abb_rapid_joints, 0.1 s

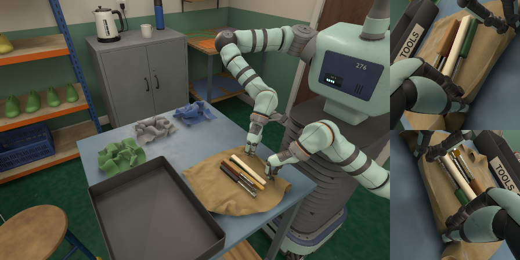R joints 94 51 -103 124 50 -68 112, 447 -65 15, 0 -1 -100, 91 42 0, 0, tips 13 35 106, 19 44 106, 3 43 106. L joints 38 25 -35 118 55 -105 62, 466 52 17, 1 -1 -100, -89 46 -1, 0, tips 13 -35 106, 19 -43 106, 3 -40 105. Torso joints 201. Base. Camera 935 335 576, -41 -68 -60, -85 52 -1
T_ROB_R: MoveAbsJ [93.5,50.7,-102.9,123.7,50.4,-67.6,111.5], vmax, fine, tool0;
T_ROB_R: g_MoveTo 0.0;
T_ROB_R: Set_thumb [12.8,35.3,105.7];
T_ROB_R: Set_index [19.3,44.0,106.1];
T_ROB_R: Set_middle [2.9,42.6,105.9];
T_ROB_L: MoveAbsJ [37.6,24.6,-34.9,117.7,54.7,-104.9,61.9], vmax, fine, tool0;
T_ROB_L: g_MoveTo 0.0;
T_ROB_L: Set_thumb [13.3,-34.6,105.8];
T_ROB_L: Set_index [19.2,-42.9,105.8];
T_ROB_L: Set_middle [2.6,-40.0,105.3];
Set_torso [200.9];
Set_base [0.0,0.0,0.0];

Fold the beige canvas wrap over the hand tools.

T_ROB_R: MoveAbsJ [93.0,51.3,-102.9,126.1,49.7,-69.1,112.6], vmax, fine, tool0;
T_ROB_R: Set_thumb [15.8,60.9,94.9];
T_ROB_R: Set_index [15.3,24.9,97.1];
T_ROB_R: Set_middle [4.0,33.7,100.9];
T_ROB_L: MoveAbsJ [36.7,24.2,-35.3,119.7,55.0,-107.3,64.1], vmax, fine, tool0;
T_ROB_L: Set_thumb [14.7,-60.2,95.1];
T_ROB_L: Set_index [15.2,-24.8,96.7];
T_ROB_L: Set_middle [4.1,-32.3,101.0];
